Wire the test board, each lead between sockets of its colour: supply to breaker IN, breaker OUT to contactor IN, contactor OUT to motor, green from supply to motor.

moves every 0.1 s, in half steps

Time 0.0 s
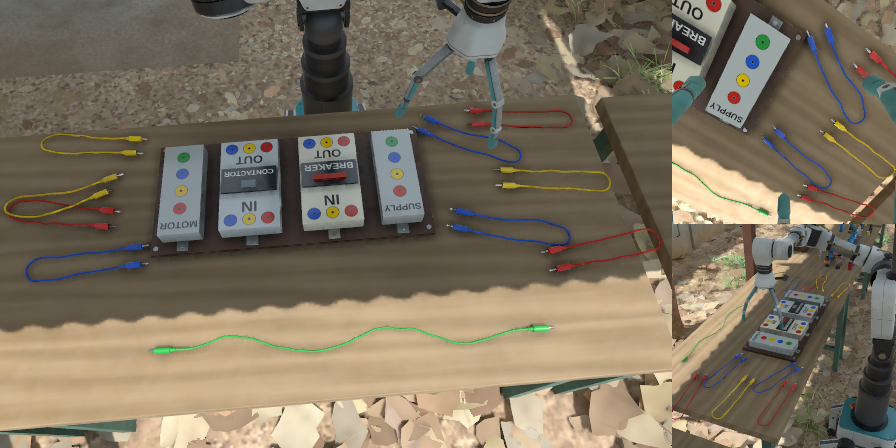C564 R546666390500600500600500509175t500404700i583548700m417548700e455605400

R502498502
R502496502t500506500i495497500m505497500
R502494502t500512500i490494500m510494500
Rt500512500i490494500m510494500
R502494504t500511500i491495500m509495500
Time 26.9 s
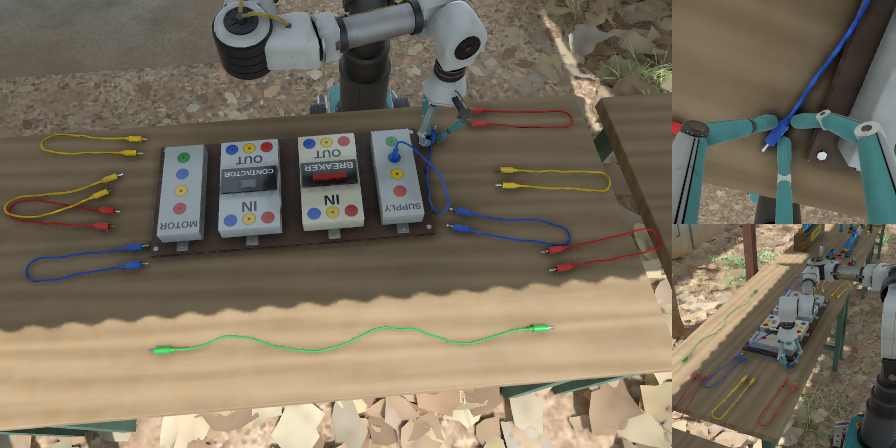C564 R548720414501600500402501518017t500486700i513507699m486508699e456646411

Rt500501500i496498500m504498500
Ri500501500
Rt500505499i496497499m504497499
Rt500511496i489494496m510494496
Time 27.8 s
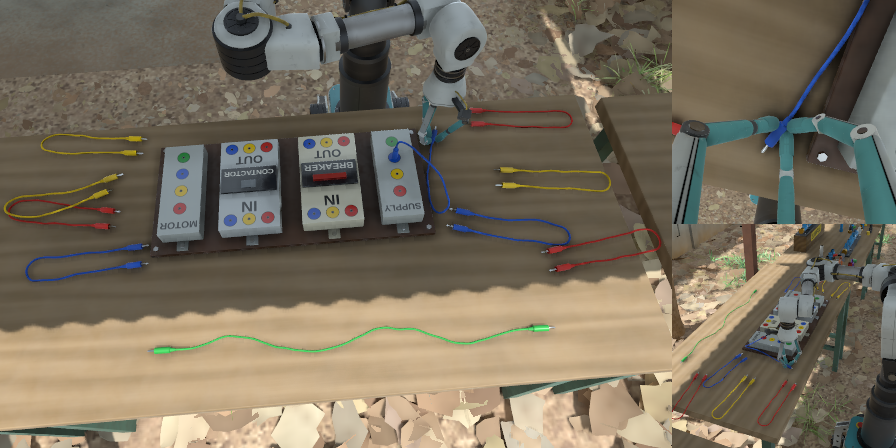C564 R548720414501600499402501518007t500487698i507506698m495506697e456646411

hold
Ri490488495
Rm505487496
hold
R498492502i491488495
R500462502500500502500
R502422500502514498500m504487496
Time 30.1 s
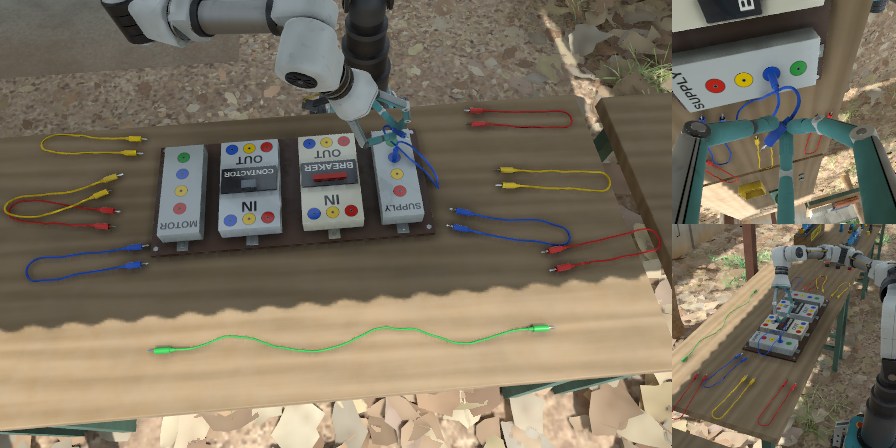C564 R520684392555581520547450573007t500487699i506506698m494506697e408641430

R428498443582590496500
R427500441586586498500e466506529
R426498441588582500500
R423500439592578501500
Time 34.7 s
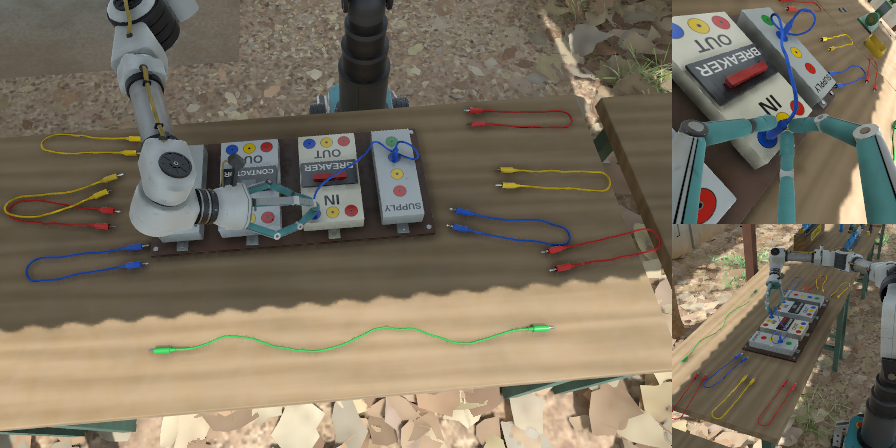C564 R481702360575561526540489409011t500485699i509508698m494507697e407646431

R525466518466514613500t500498500i503501501m496502501e492388503
R529472516466514611500i504501501m494501502e527400482
R527478514467514603500t500499501i504500501m494500502e550416468
R523484510472512584500m495500502e558434466
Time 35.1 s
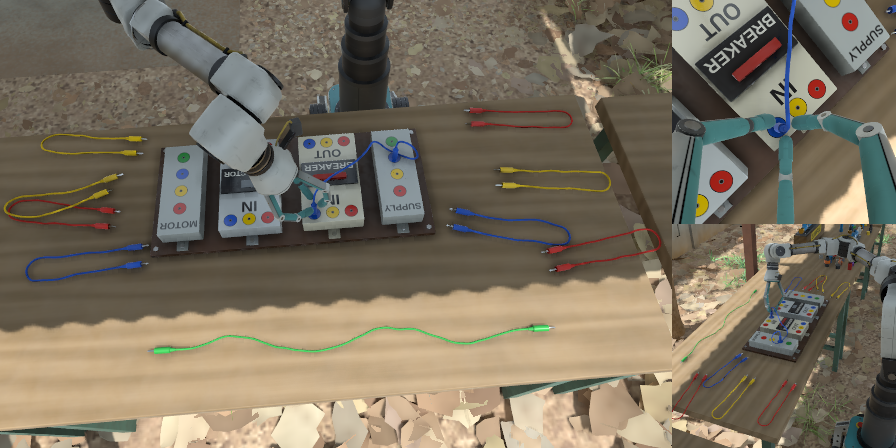C564 R481700361530595510538498408019t500483699i513509699m488509699e408630430

R517488507477510566500t500502500i500499501m500498501
R510492505485506541500t500505500i497498501m503498501
Rm503498500
Rt500504499i495496498m506496498
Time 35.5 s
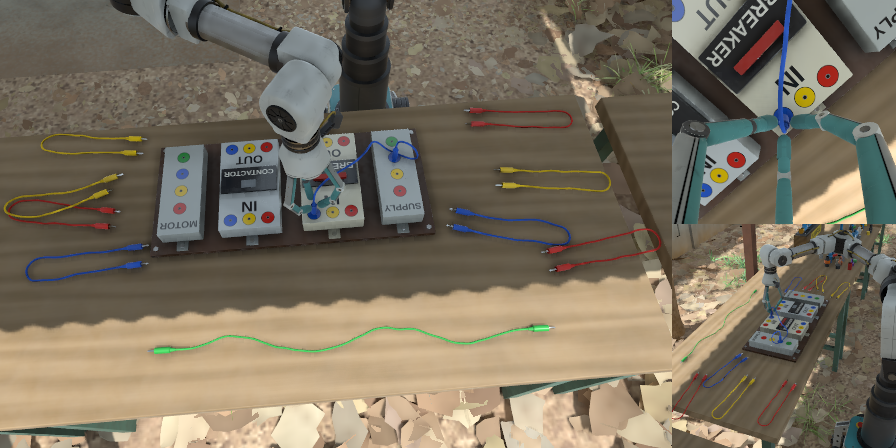C564 R481699361503600500535499406016t500486699i512508700m488507700e415623426

Rt500502500i498498500m502498500
Ri498499499m502499499
R502498502t500506498i492496497m507496497
Rt500503500i498499500m501500500
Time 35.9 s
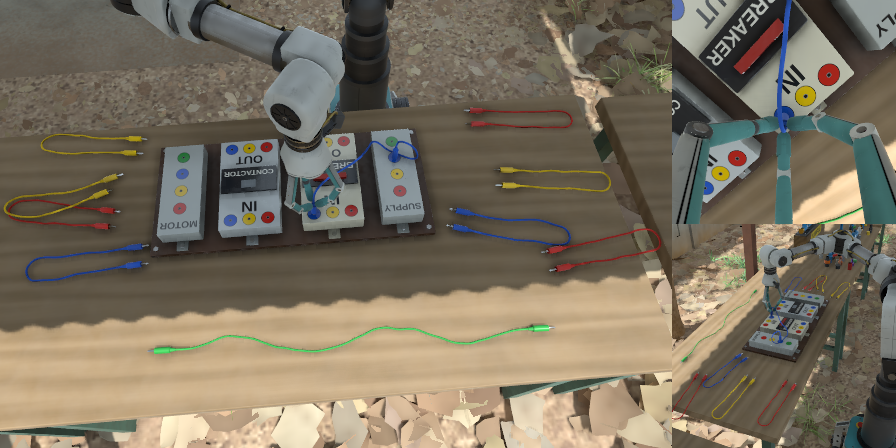C564 R481699361500600499534499406005t500490699i508504698m493504698e415623426

Rt500504499i495497499m505497499
Rt500510496i488493495m512493495
Rt500515494i481489491m519489491
R502504502
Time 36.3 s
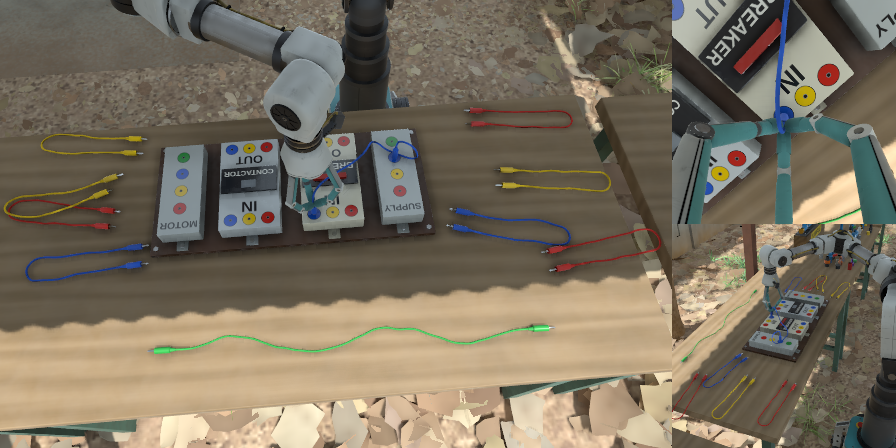C564 R481699361501600500535499406001t500492698i506504698m495503698e415623426

R502508504
R500518504
R500528504
R498536504
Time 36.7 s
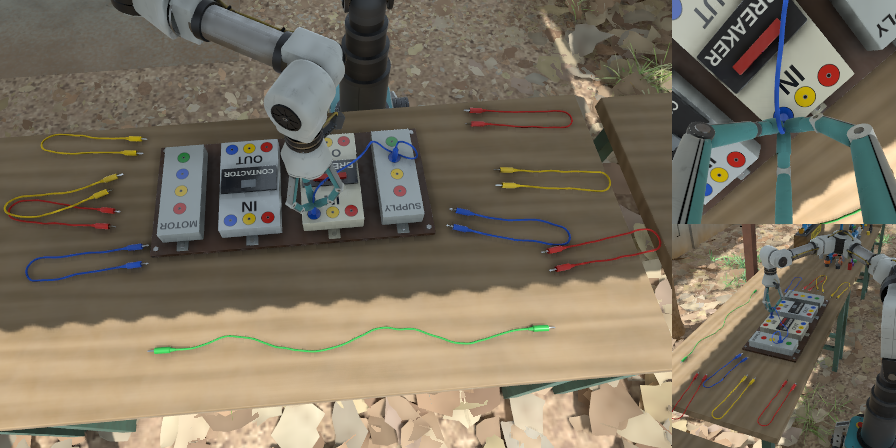C564 R482700361501600499535499406001t500492698i506503698m495503698e415624426

R498538504502500502500
R498536504
hold
hold
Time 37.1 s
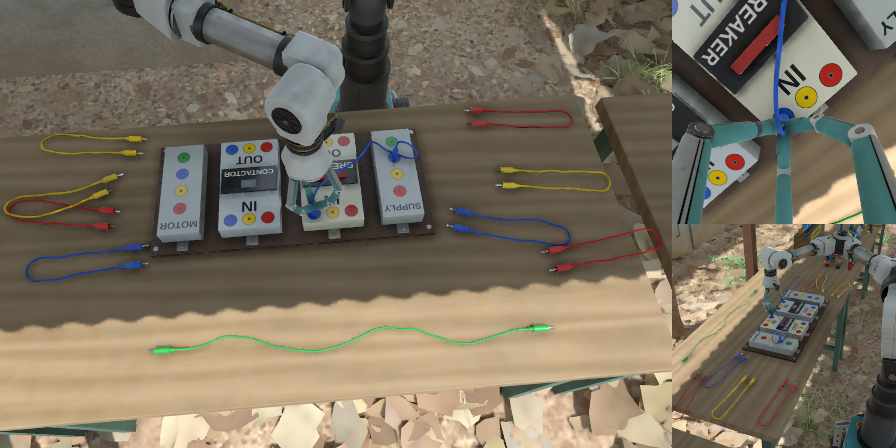C564 R481702361500600499534499406001t500493698i506504697m495503697e415625426

hold
R502510504t500511496i484491494m515491494
R504492504t500504499i493496498m507496498
R504460504500500500500t500492501i506503501m493504502
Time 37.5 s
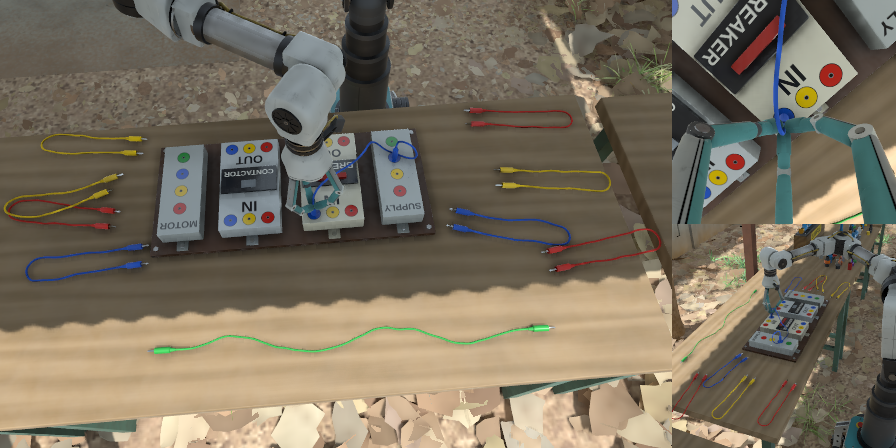C564 R481701361500600499534499406001t500492698i506504697m495503697e416625425

R508424505t500489501i510506502m489506502e500464506
R529384510498504500500t500488501i512506502m488507502e514444503
R557364516498506500500t500495501i506503501m494504501e536436493
R604388524500508500500e566444477
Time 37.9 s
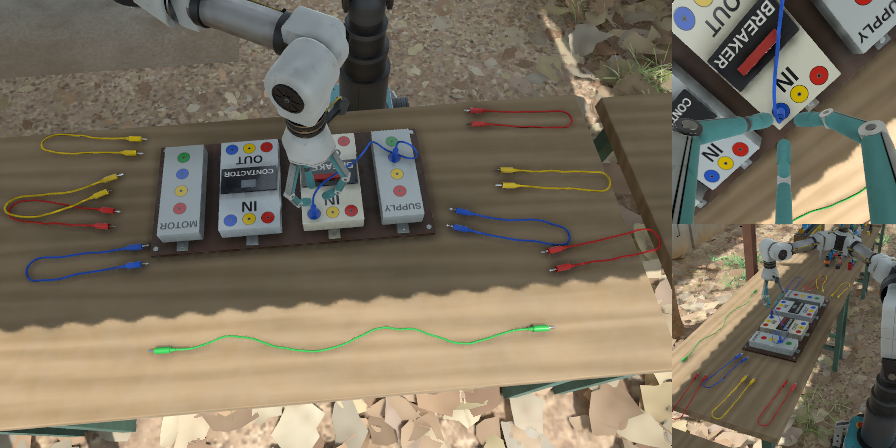C564 R484688362500600499533499406027t500480699i517510699m483510699e417618426

R643424532500510500500e588454467
R671462540500512500500e611470458
R684484543500514500500e621476459
R688498542500514500500
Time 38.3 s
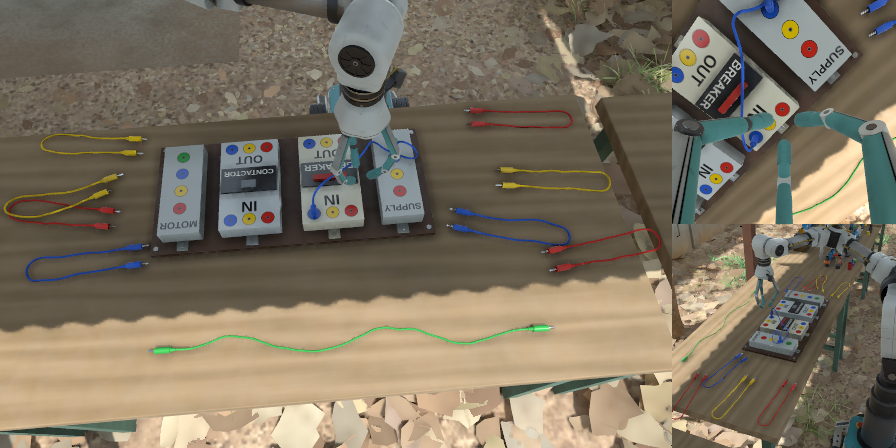C564 R507679366500600499528499404026t500481700i517510699m483510699e432612420

R688504542500516500500
R690510544500516500500
R688516544500518500500e651502479
R688522542500516498500e655508487
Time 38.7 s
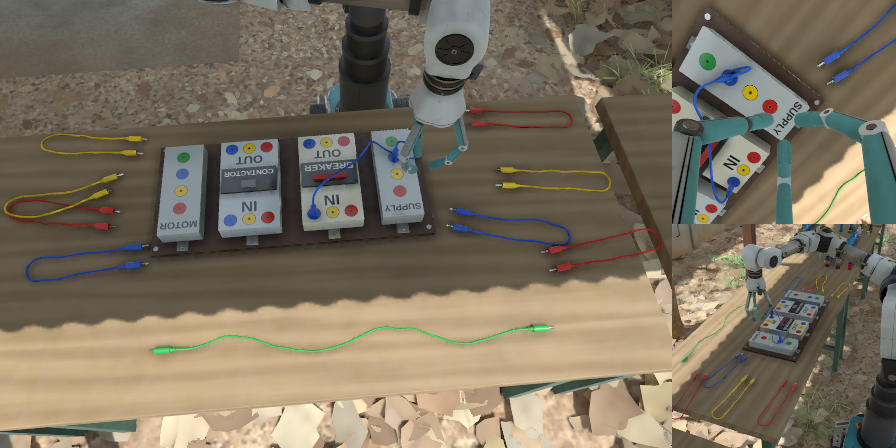C564 R536680371500600499519499402026t500481700i517510699m483510699e455611414

R686528543500516498500e662510496
R686536543500516498500e663520506
R684544543500516498500e671532513
R677556539500514500500e670542526
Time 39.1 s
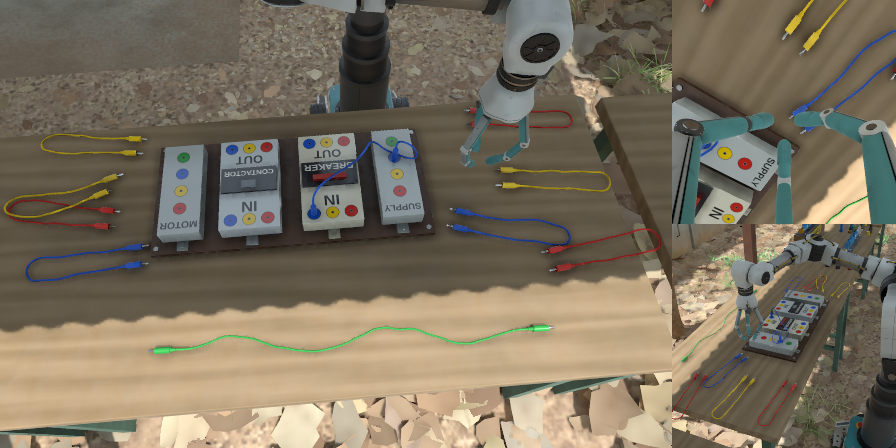C564 R564685377500600500511500401026t500481700i517510699m483510699e480613414

R667568540500512498500e663552532
R641586534500510498500
R612594528498508498500
R578594520
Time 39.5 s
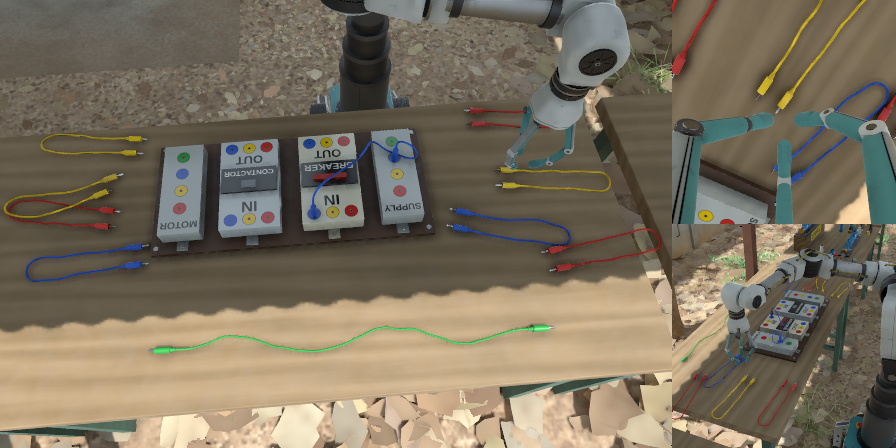C564 R585695381500600501505501400026t500481700i517510699m483510699e503621419

R553582514
R531556508
hold
R504512504
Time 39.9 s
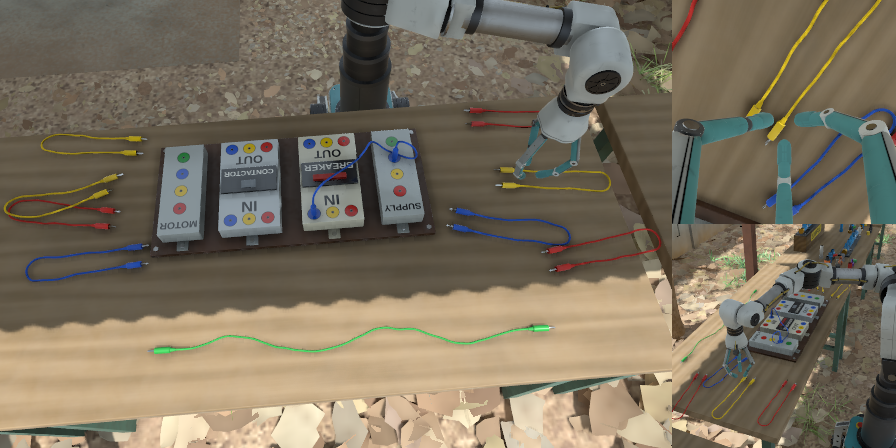C564 R594708383500600500504500400026t500481700i517510699m483510699e510628421

hold
hold
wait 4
R498498502
hold
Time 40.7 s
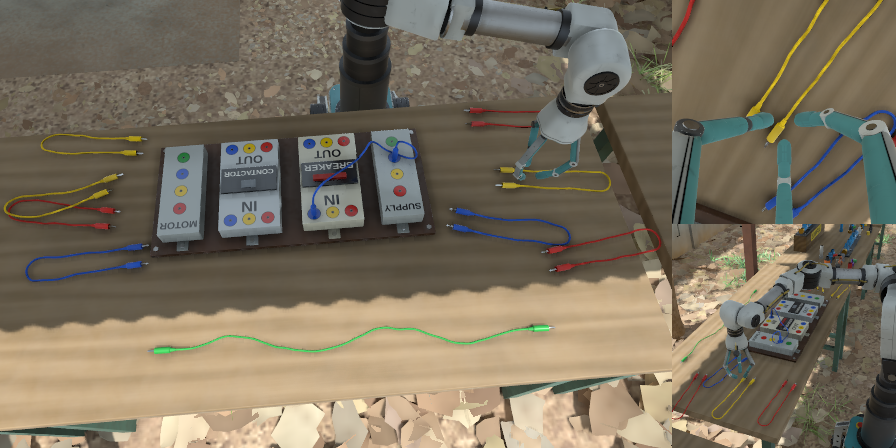C564 R594709383500600500504500400026t500481700i517510699m483510699e510628421

hold
R498498502
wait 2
R488512497
R479526493500502500500
R471542488e481520487
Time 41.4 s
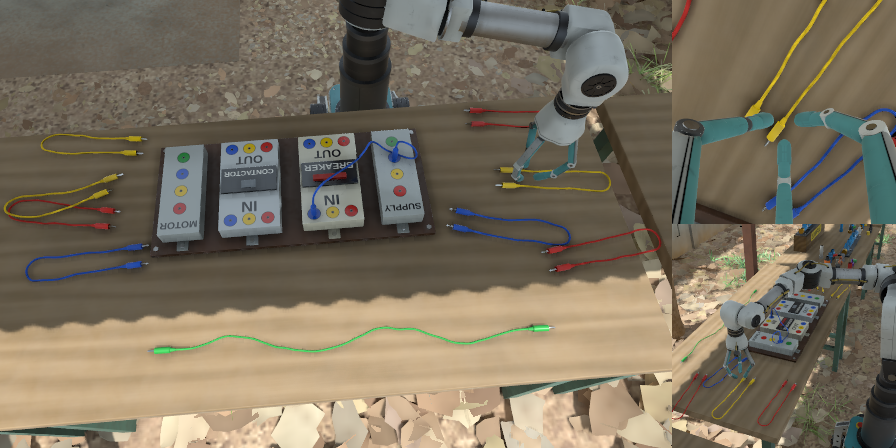C564 R593710382500600500504500400026t500481700i517510699m483510699e508629420

R471550488502502500500e481522489
R477548492
R486544499
R494536500
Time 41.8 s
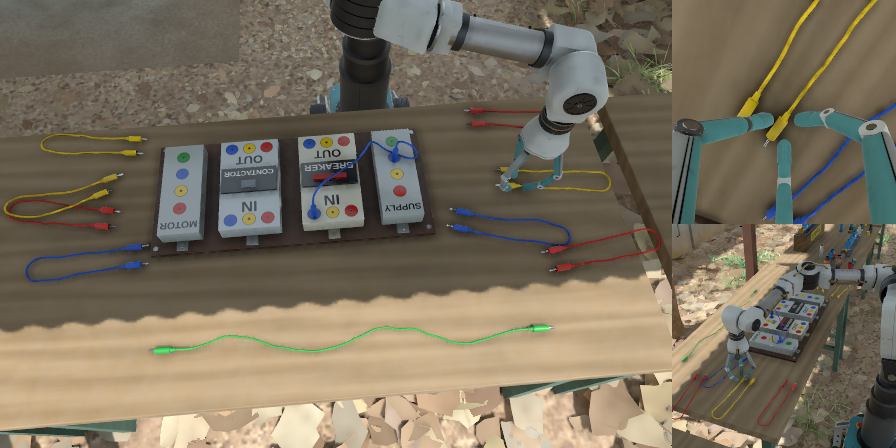C564 R589718381500600501503501400026t500481700i517510699m483510699e505632419

R498530502
R498520502
hold
Rt500505500i496498500m503498500
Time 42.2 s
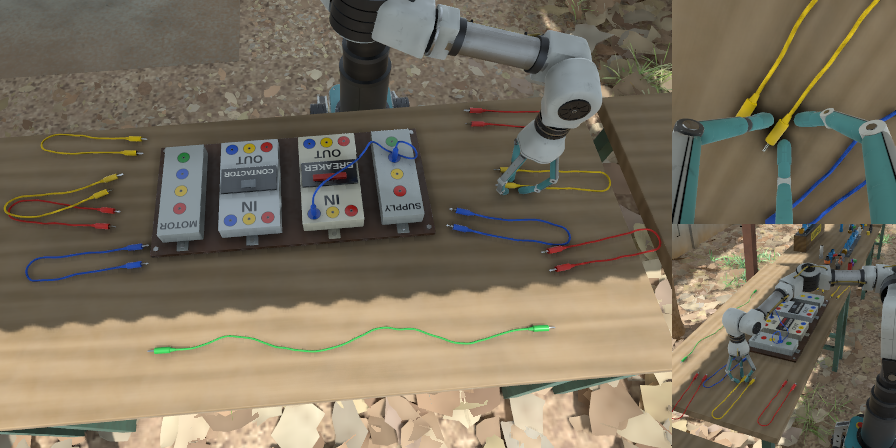C564 R589720381500600500503500400026t500481699i517510699m483510699e505633419

hold
hold
Rt500505500i497498500m503498500
Ri497498501
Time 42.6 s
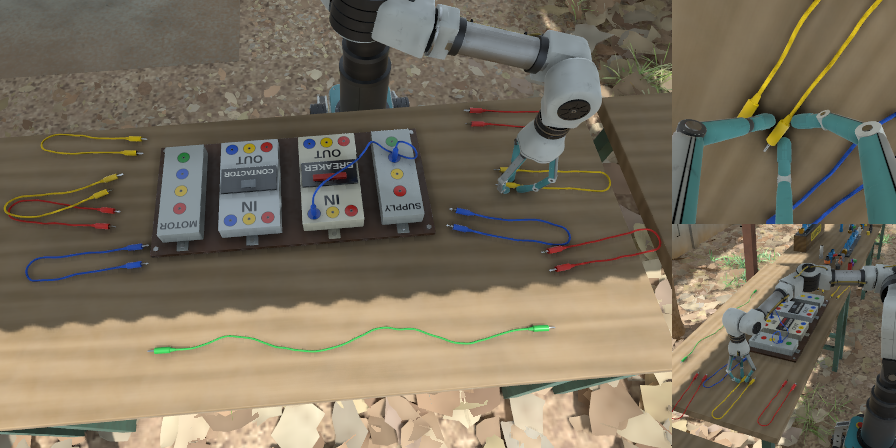C564 R589720381500600501503501400020t500483700i513508699m486508699e506634419

Rt500505500i497498501m503498501
R500512498t500505500i496498501m503498501
Rt500501500i496498500m504498500
Rt500502499i498500499m502499499
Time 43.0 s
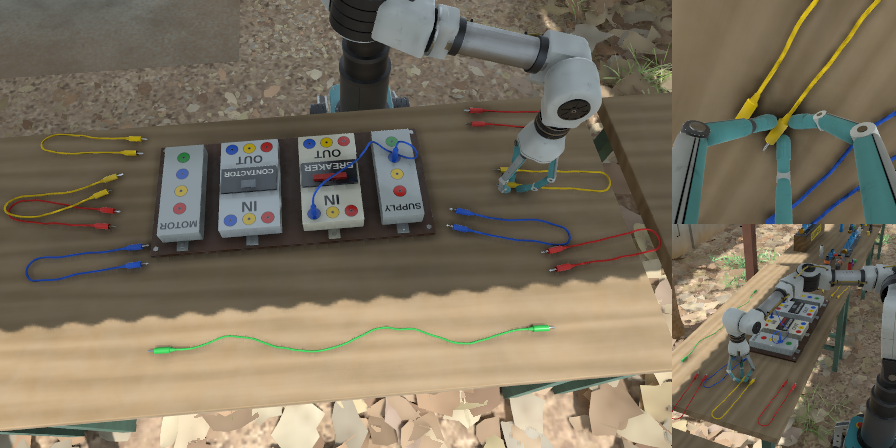C564 R589720381501600501503501400015t500485700i511506700m488506700e506634419

Rt500508497i492496497m508496497
Rt500514495i486492494m514492494
Rt500517495i483489493m517490493
Rt500515495m511490494
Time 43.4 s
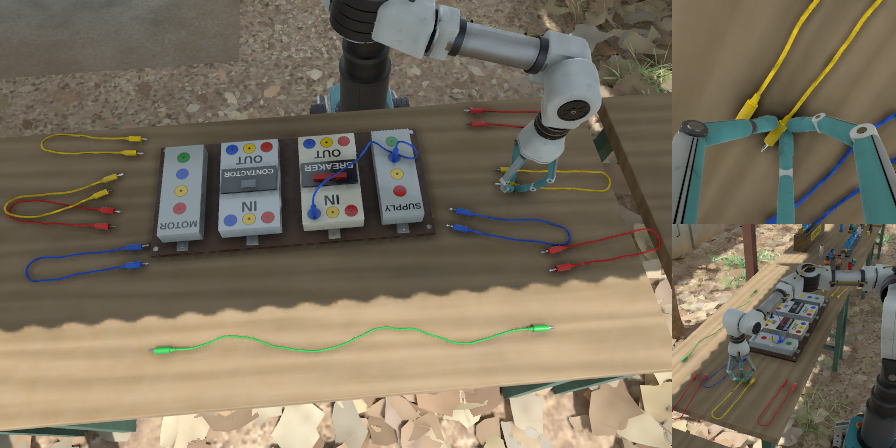C564 R589720381501600501503501400007t500486698i507505698m496506697e506634419

Ri486489493m507490496
Ri486488494m506489497
hold
hold
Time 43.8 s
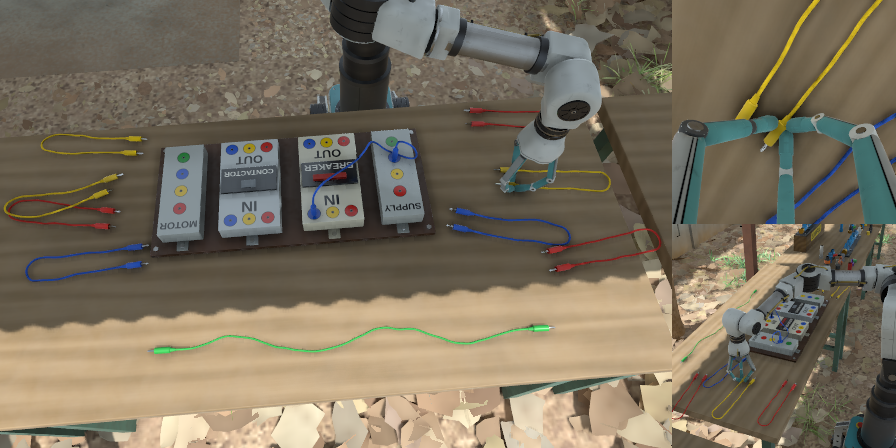C564 R589720381501600501503501400006t500486698i507505698m496505697e506634419

R496476502i487487494m506488496
R492442503502500500500
R472402502510492493500
R452374504519480483500t500511497i495491497m500493499e418444474
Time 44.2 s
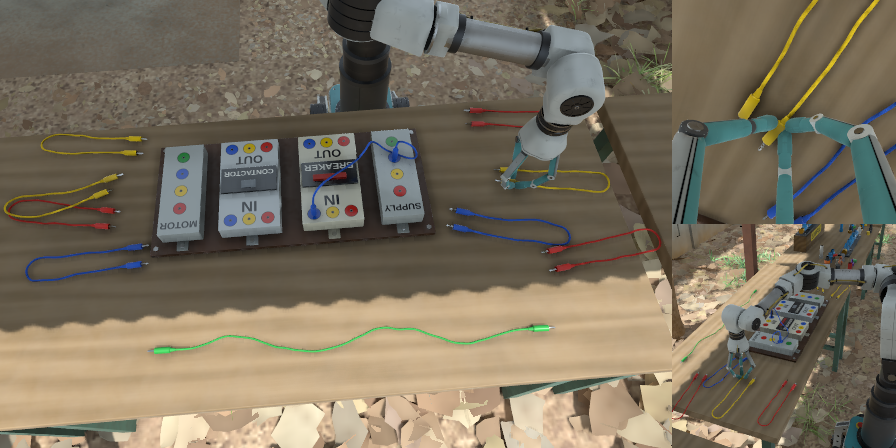C564 R588717381500600501503501400006t500486699i506504698m495504697e503631418

R430370501528468472500
R415376496535458463500t500515496i494489496m502491498
R403392495537452455500t500518494i492488495m504490497
R393410496538450449500t500519494i490486494m506489496
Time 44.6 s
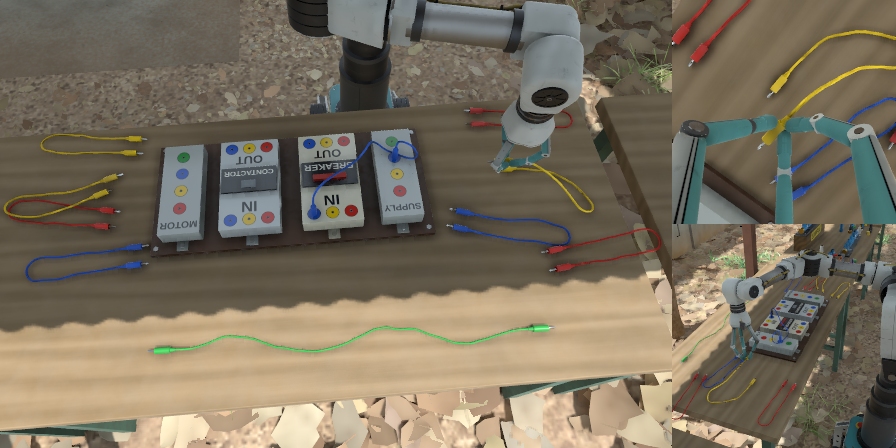C564 R577696382516597519524515404007t500486699i506504698m494504698e485625413

R385432496538448443500t500516494m505489496
R379448497536450439500i491486494e371560487
R375464497533452435500e379570495
R373476497531454432500e392576502
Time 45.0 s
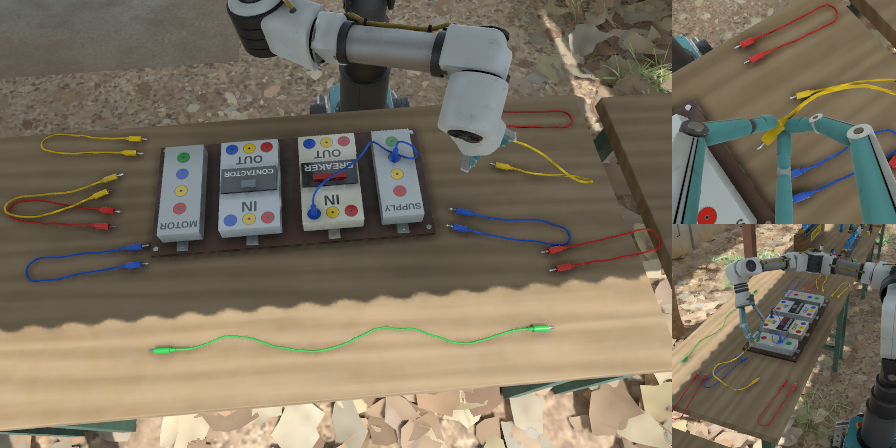C564 R563687383533586540550520416006t500485699i506504698m494503697e463633410

R372486499529458428500t500517494i492486494m504489497
R368496500525462426500
R364510502523466426500
R364526502519470430500
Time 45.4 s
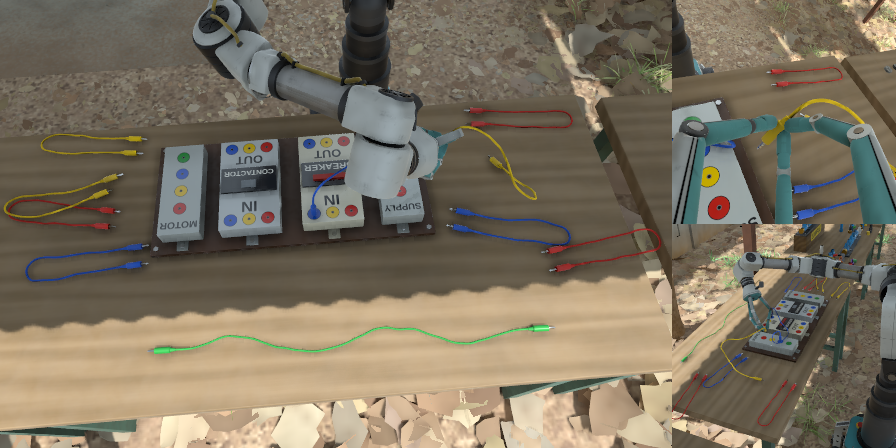C564 R542683384552559561574504433006t500485699i506503698m494503698e447647413

R390554504516476439500i493486494m503489497e461584521
R422578504512482451500e489574519
R458586505508490467500
R482576503t500513496i497491497m499494499
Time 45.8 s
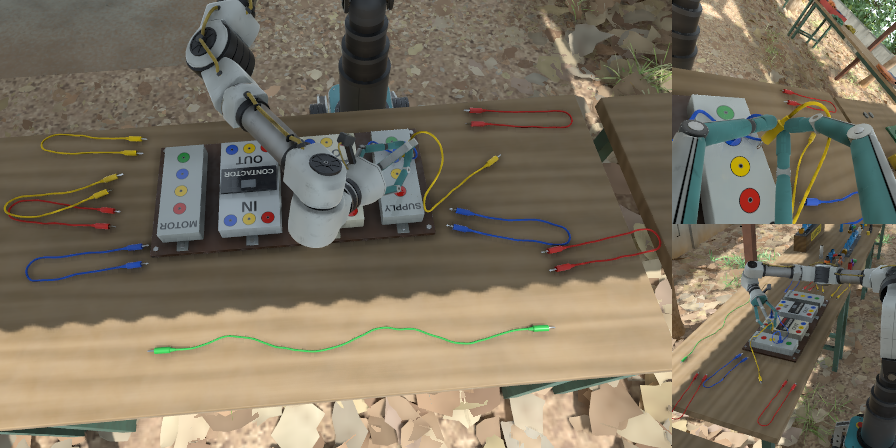C564 R527691385560538571579486441006t500485699i506503698m494503698e442659416

R494552504
R498528504500498500500
Rt500515495
hold
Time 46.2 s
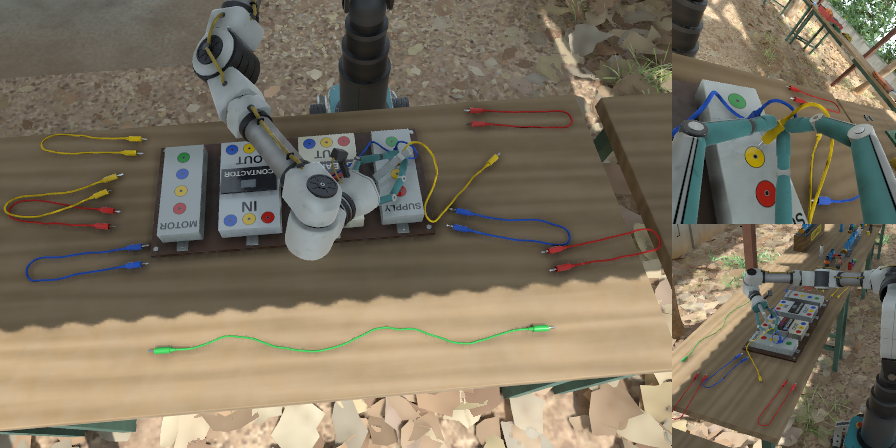C564 R526698385560535572579484441007t500485699i506504698m493503698e444662416

R502500504
hold
hold
hold
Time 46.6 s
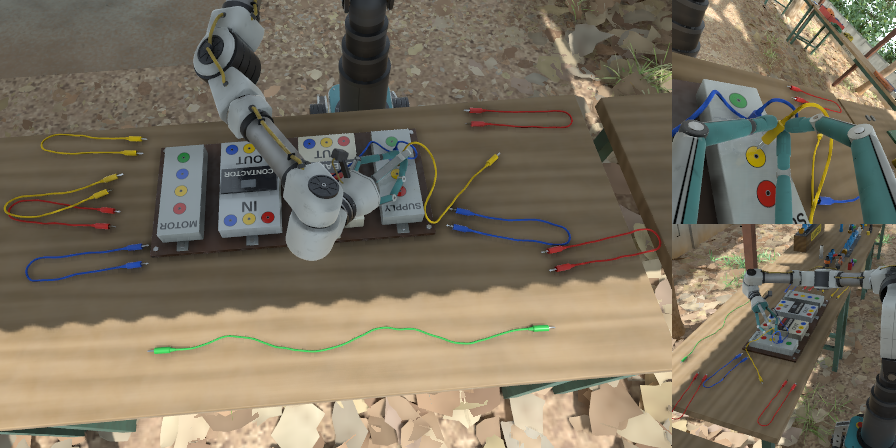C564 R526698385560536572580485442007t500485699i506504698m493504698e444662416

R504498504
hold
hold
hold
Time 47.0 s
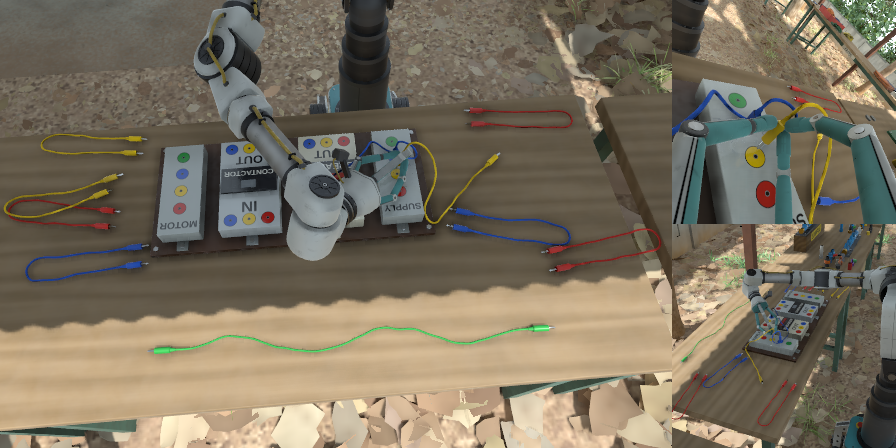C564 R527698385560536572580485442007t500485699i506504698m493504698e444662416

hold
R504500500496498494500
R506504498491496491500
R506506498491496491500
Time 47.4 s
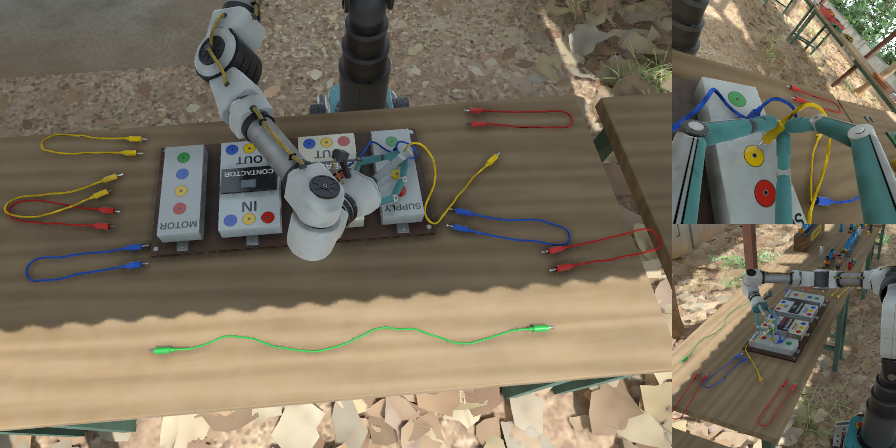C564 R527698385560536572580483442007t500485699i506504698m493504698e445663416

R504508498
R502508500
R500510502
R500510504
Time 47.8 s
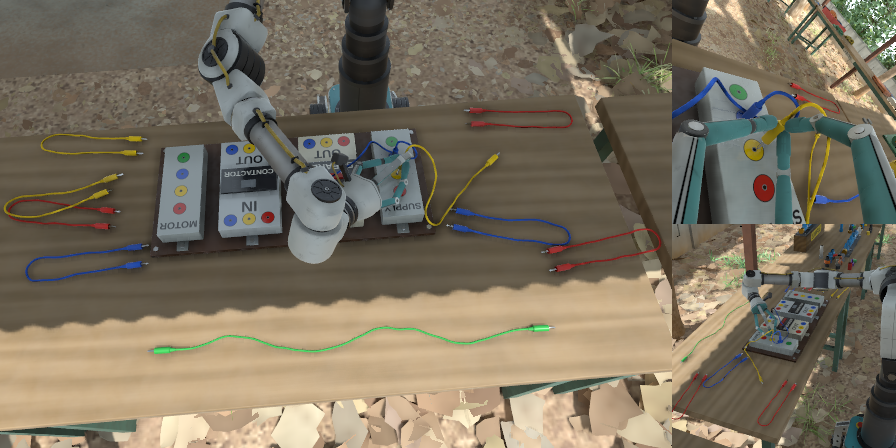C564 R527700384560536572580479444007t500485699i506504698m493504698e446663416

R500510502
R498506498
R493502492
R491500491
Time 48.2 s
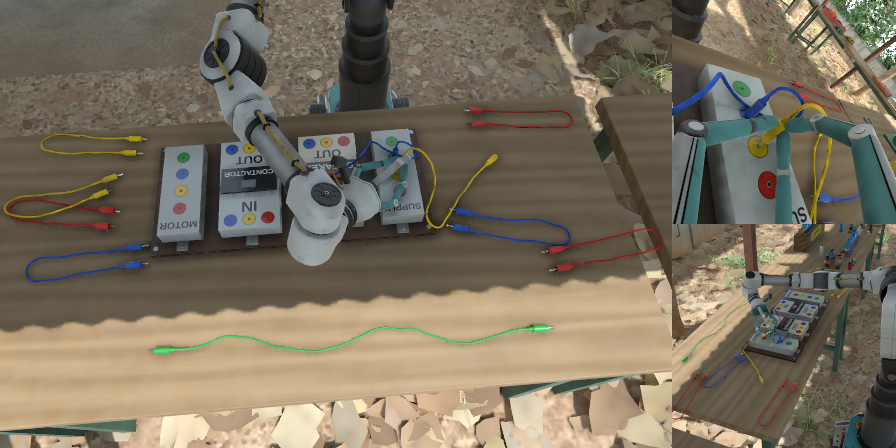C564 R527702384560536572580479444007t500485699i506504698m493503698e447664416

R491500489m501493498
R493502490500500500500t500515495m502493498
R496502494t500517494i494488496m504492497
R498504498t500518493i493487495m505492497
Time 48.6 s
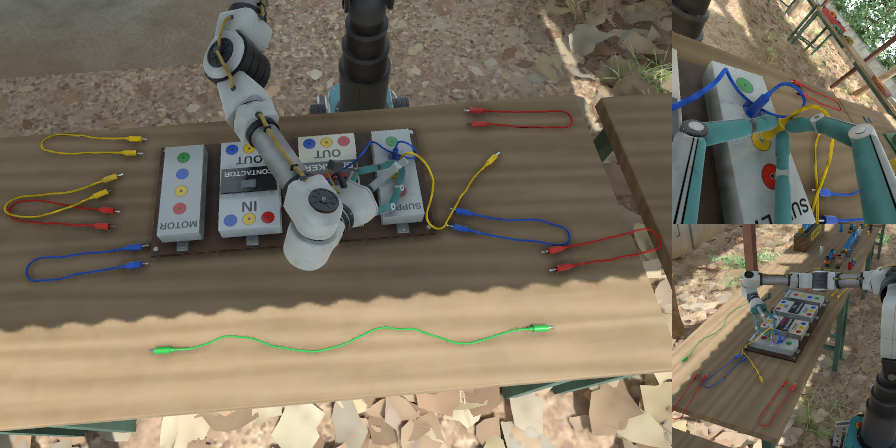C564 R525702382560535572580479444007t500486699i507504698m492503698e449663415

R500506502i492485494m507491496
R500508504
R502510504t500517494
hold
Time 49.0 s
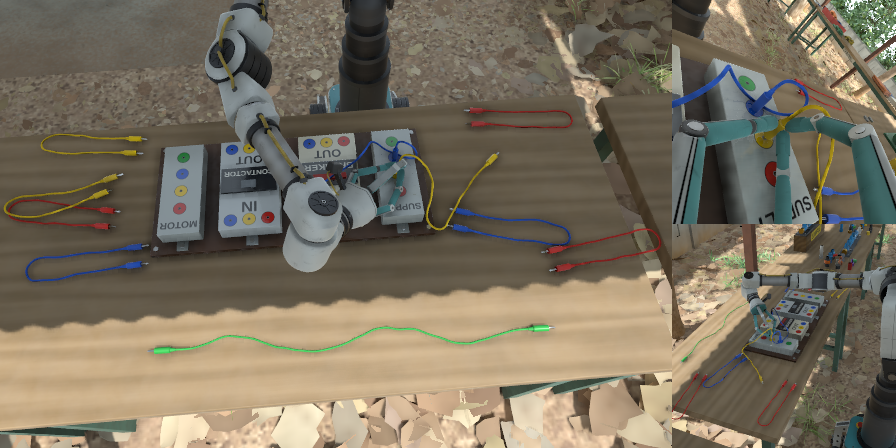C564 R525703382560535572580479444007t500486698i507504698m493503698e449663415

hold
Rm505491497
hold
hold
R502498504t500509497i496492497m502495498
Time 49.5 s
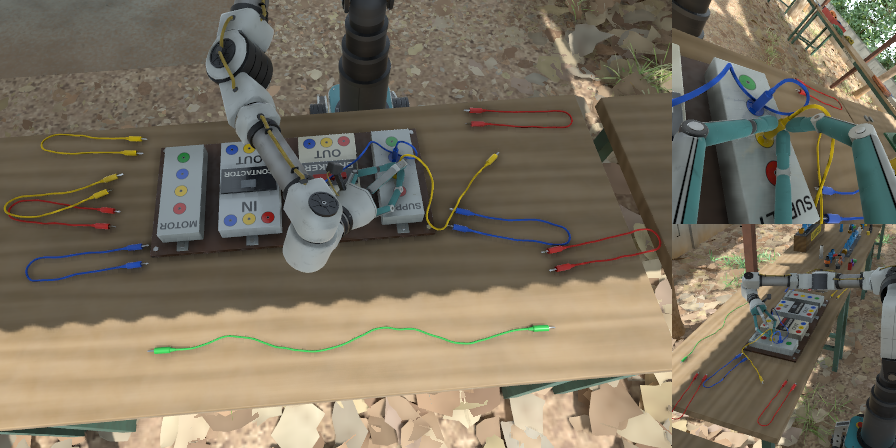C564 R525703382560535572580479444007t500486698i507504698m493503698e449663415

R502494504498502502500t500499500i499500500m500500499
R502488506485504513500i501500500m499500500
R505478510470508530500t500499500i502501500m498501500e430462505
R505468516452512550500t500499500m498501501e402430507
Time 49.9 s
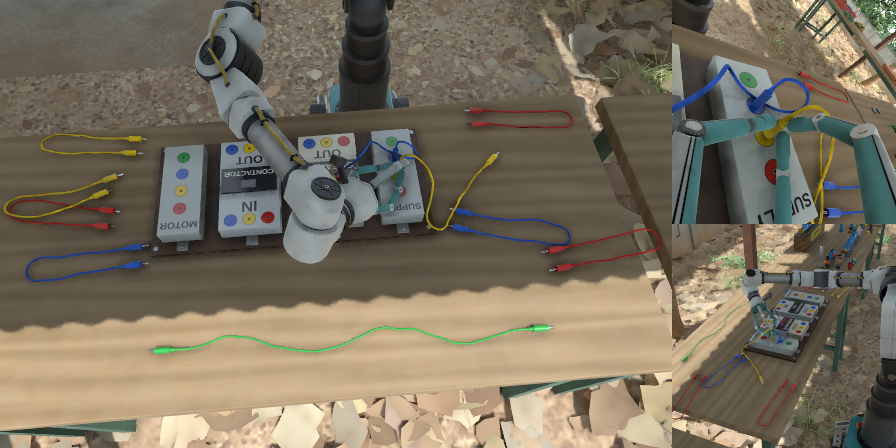C564 R525703382559542569580480444010t500484699i508506698m492503697e445662416

R508462522437514565500t500498500i503501500m497502500e404404507
R512464527425518576500m498501500e420390506
R516468529420518580500t500499500i502501500m498502500
R518472531420520580500t500501500i504502501m496503501
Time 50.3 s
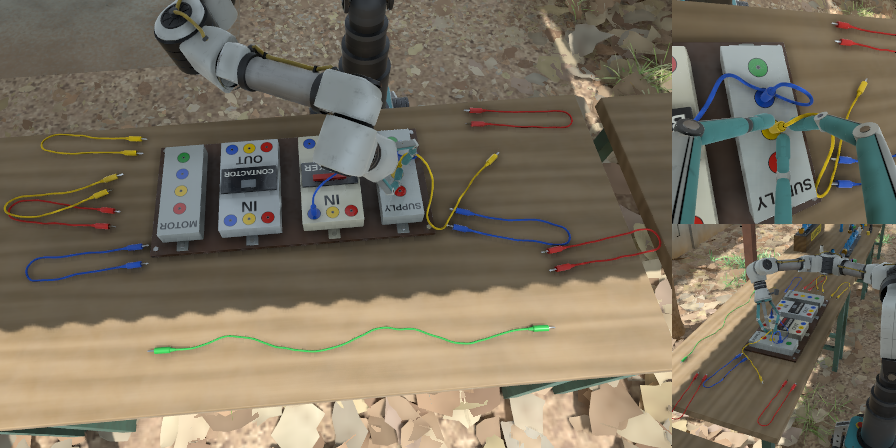C564 R525700383535586538581493442015t500482699i510507698m489505698e432647417

R520478529423518576500i506503501m496503501
R518484525434516563500t500500501i507503502m496503502e539410487
R513490519449512548500t500500501i502500501m500501501e543426489
R509494513466508531500t500504501i498498501m503499501
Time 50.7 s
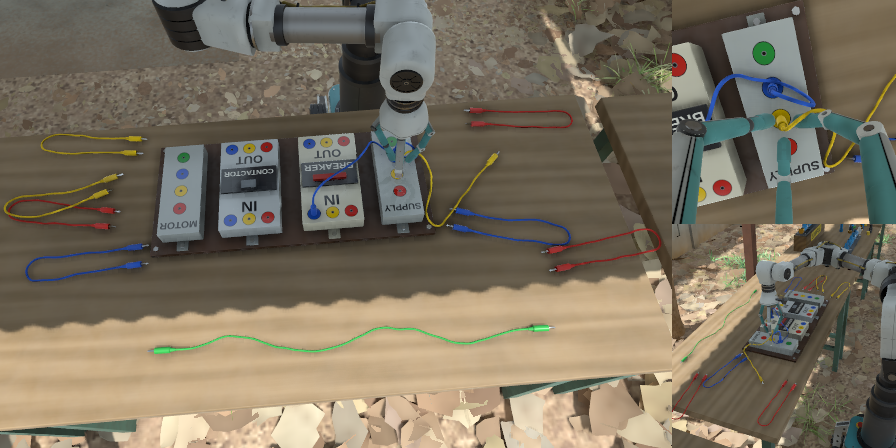C564 R525699384508599508578499437022t500482700i515509699m485508699e436632415

R505498508t500501500i501500500m501500500
Rt500506498i495496498m506496498
Rt500503500i499499500m502499500
Rt500504501i498498501m503498501
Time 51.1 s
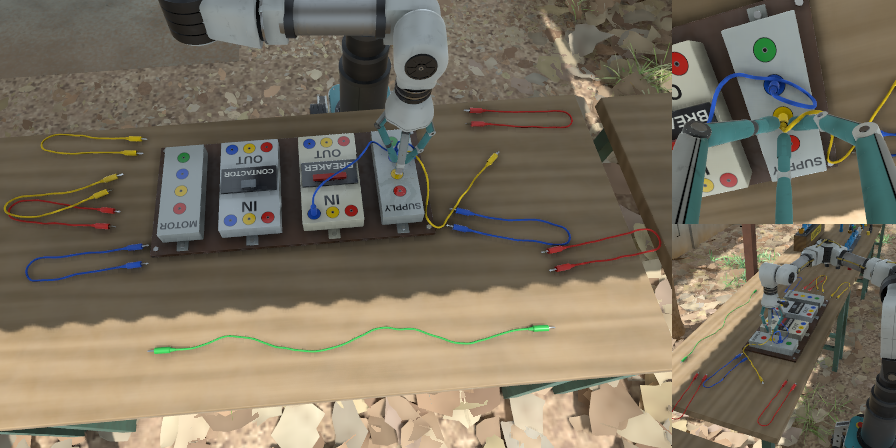C564 R525699384501600500576499436011t500488699i511506699m490506699e438629415

Rt500503501i498499501m502499501
Rt500502499i499499499m502499499
Rt500508497i491495497m510494496
R502502502t500501500i498499500m501500500
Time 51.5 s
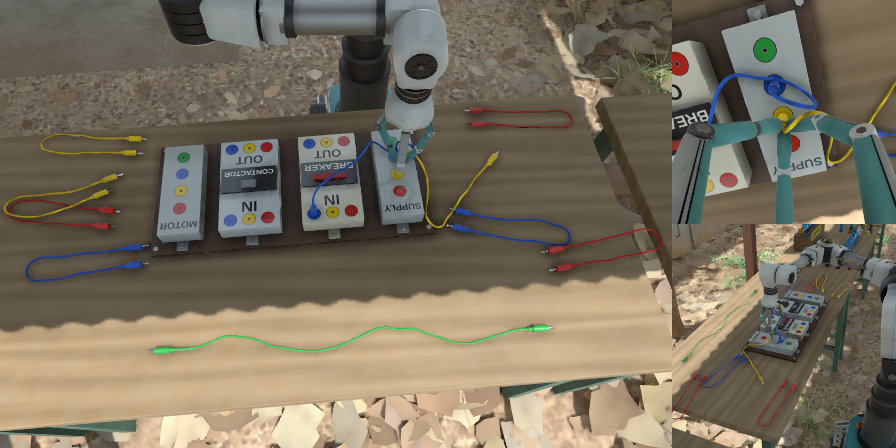C564 R525699384501600500576499436003t500492699i507504698m494504698e438629415

R502508502i501500501
R502516504t500507498i494496498m508495497
R500524504t500514495i486491494m516490493
R500528504t500512495i487492494m514491494
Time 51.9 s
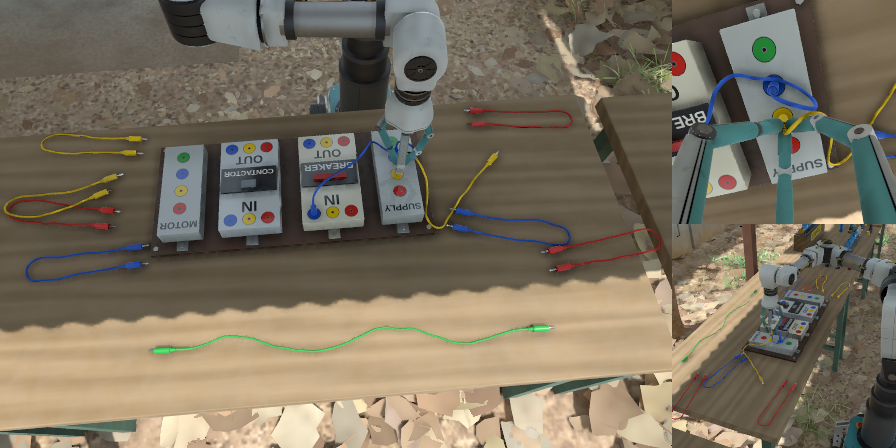C564 R525701384501600499576499436002t500493699i507504698m495504698e438630415

R498532504t500509497i490493496m511493496
R500530504i491494496m510493496
Rt500511496i488492495m512492495
Rt500507498i493495498m507494498
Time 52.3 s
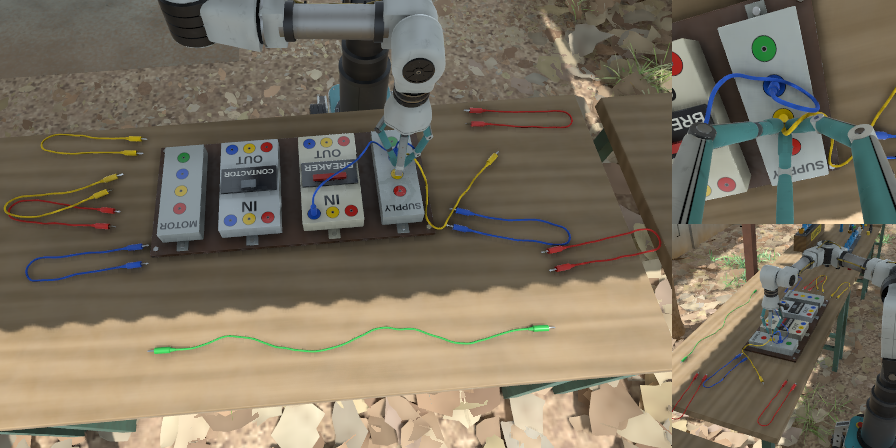C564 R525702384501600499576498436002t500493698i506504698m495504698e438631415

Rt500506498i494496498m507495498
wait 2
R502508504t500505499i495496498m506495498
R502492504t500501500i499498500m502498500
R504462504t500492501i507503501m492503501
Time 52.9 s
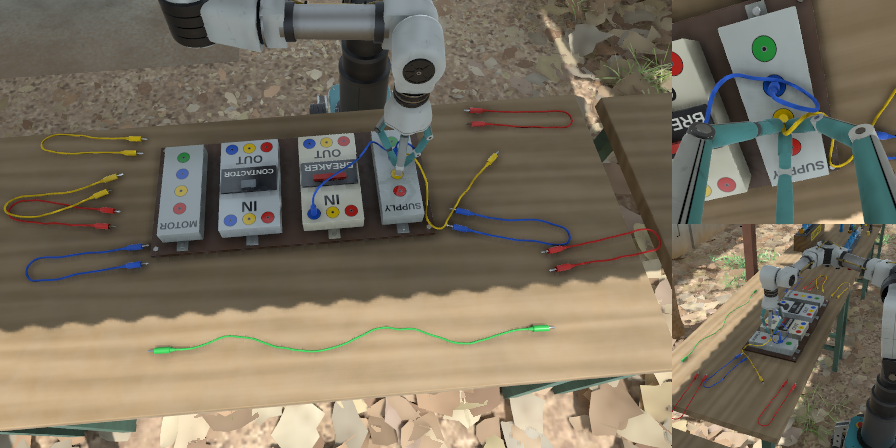C564 R525702384501600499576499436003t500492698i507505698m494505698e438631415

R504428504500496500500t500489501i510505501m489505501
R506394506498470498500t500490501i510505501m490505501e498446506
R513378507496440500500i508504501
R531392510498410500500t500499500i505502501m499501500
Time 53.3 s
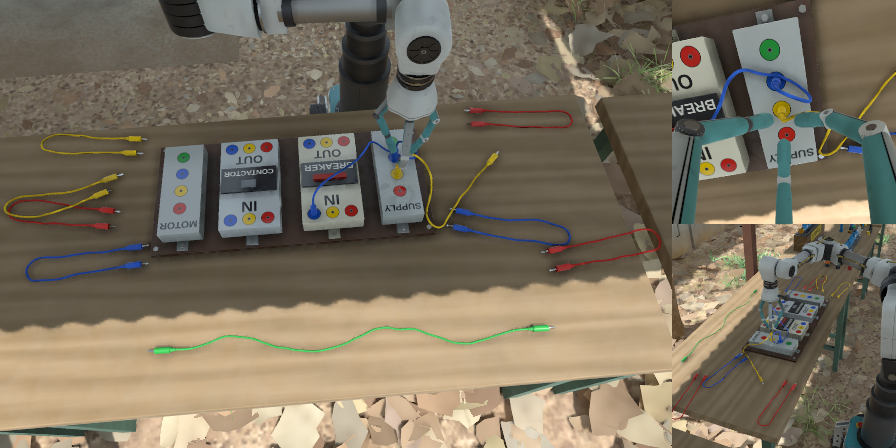C564 R526690384501600499583498445026t500481700i517510699m483510699e439624415

R551416512498390502500i500500501
R569450515500380502500i498499500
R579480516500376502500e573504485
R582500518500376502500e569510487
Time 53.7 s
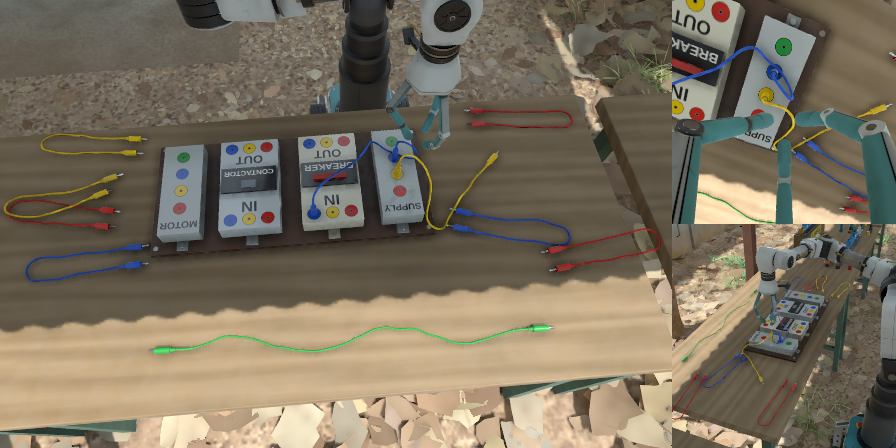C564 R533680385501600499600499492026t500481700i517510700m484510699e447621413

R581512516498374502500
R577516516498374500500
R575520517498374500500
R573522517500374500500
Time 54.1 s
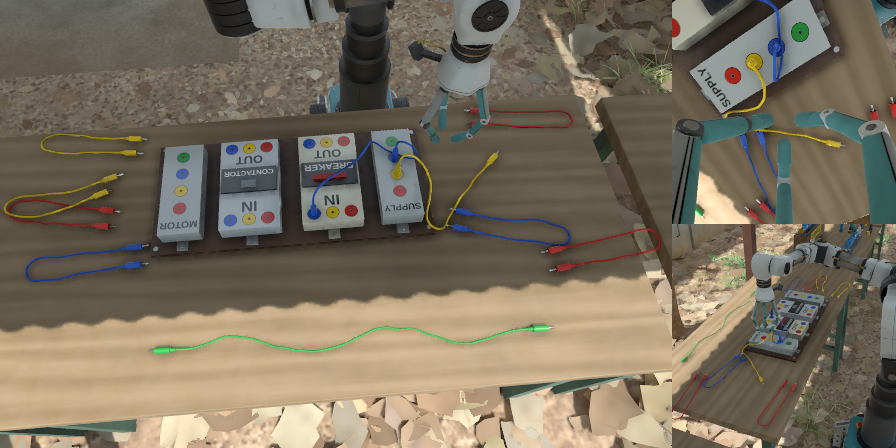C564 R545682387501600499584500555026t500481700i517510700m484510699e458623411

R573524517498374502500e566522495
R573526517498374502500e568522497
R573528517498374500500e566520499
R573534517500374500500e566524501
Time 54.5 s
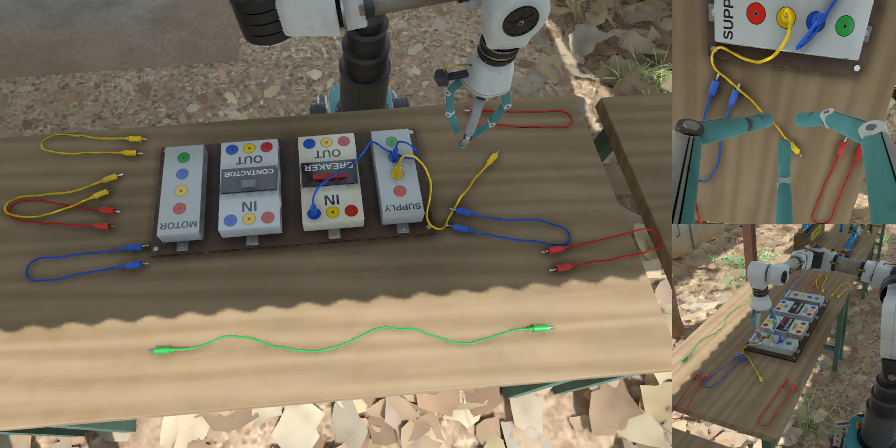C564 R557686390500600500524500597026t500481700i517510700m484510699e469627411

R573538515500374500500e566526503
R573548517500374500500e567530505
R573556515500376500500
R567570515500382500500
